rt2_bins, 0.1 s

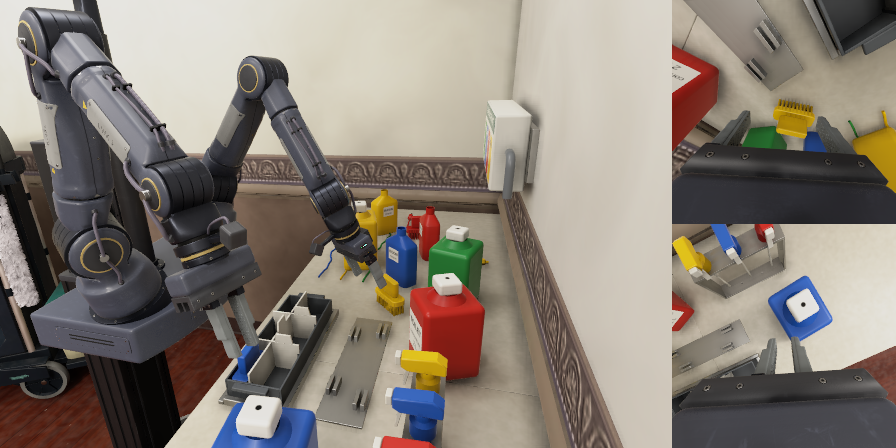R 438 -341 252, 35 -13 -93, -35 -94 0, 20. L 512 120 120, 34 18 -92, -71 69 -13, 95. Base. Camera 707 -747 593, -28 89 -35, 96 28 -4

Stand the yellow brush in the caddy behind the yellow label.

0 128 128 128 128 128 128 208 137 141 126 133 133 125 34 128 128 128
